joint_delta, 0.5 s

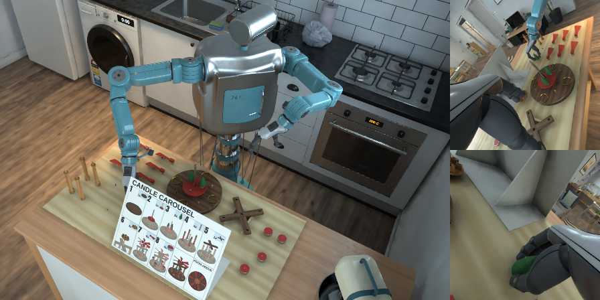R joints 100 99 -128 100 -126 26 -125, 375 -563 932, 6 12 -99, 90 -44 0, 24, tips 15 27 125, 24 66 126, 7 67 125. L joints 95 14 -74 78 102 -72 -23, 478 -48 1181, 0 0 -100, -5 100 0, 96, tips 15 12 123, 21 -106 124, 4 -106 125. Torso joints 389. Base. Camera 1460 -623 2264, -66 27 -70, 31 95 8

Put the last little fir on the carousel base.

R500500500500500500500483t501511497i499495498m499496499 B500500500
